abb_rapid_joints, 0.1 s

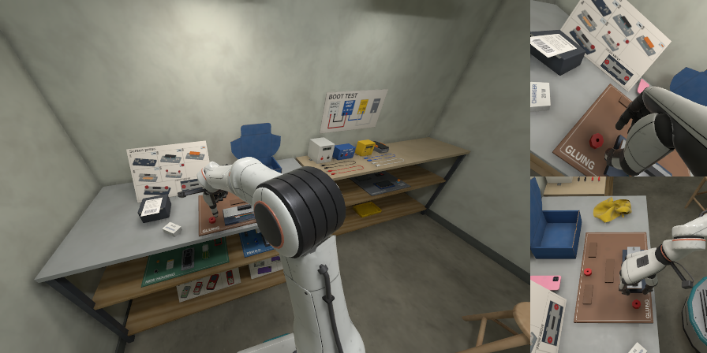R joints -20 16 101 -27 32 19, 677 215 91, 0 -1 -100, 99 11 -1, 25, tips 21 34 177, 21 99 178, 9 62 105, -14 57 94, -30 56 84. Torso joints 391. Camera 28 135 677, 81 -21 -55, -25 -97 0
MoveAbsJ [-20.3,16.4,101.2,-26.9,32.2,19.2], vmax, fine, tool0;
g_MoveTo 24.9;
Set_thumb [21.1,34.4,177.0];
Set_index [21.5,99.1,178.2];
Set_middle [9.1,62.0,105.3];
Set_ring [-13.8,57.0,93.9];
Set_little [-30.0,55.6,84.3];
Set_torso [391.1];

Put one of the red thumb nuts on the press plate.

MoveAbsJ [-21.7,18.7,101.6,-27.1,29.4,21.8], vmax, fine, tool0;
g_MoveTo 25.1;
Set_thumb [21.3,34.2,177.0];
Set_index [21.3,99.3,178.1];
Set_middle [9.1,62.5,104.6];
Set_ring [-13.8,56.9,93.8];
Set_little [-30.5,55.5,84.6];
